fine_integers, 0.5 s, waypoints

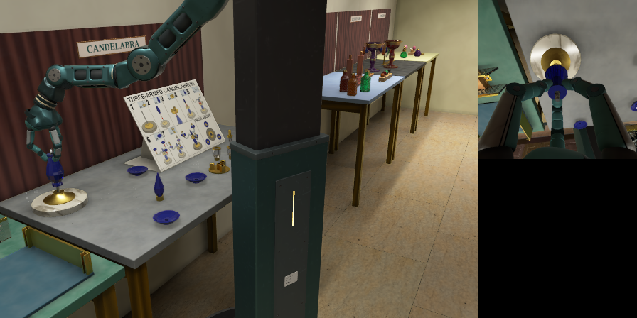R 428 443 167, -1 -4 -100, -24 -97 4, 18, tips 0 -18 151, 15 8 152, -15 9 152. Base. Camera -878 635 587, 78 -52 -35, -56 -83 -2
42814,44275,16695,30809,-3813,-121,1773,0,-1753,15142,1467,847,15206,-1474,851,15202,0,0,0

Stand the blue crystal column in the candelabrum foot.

42804,44302,14601,30839,-3817,-123,301,0,-92,14255,-1032,-152,13605,1027,-149,13702,-19,0,-3
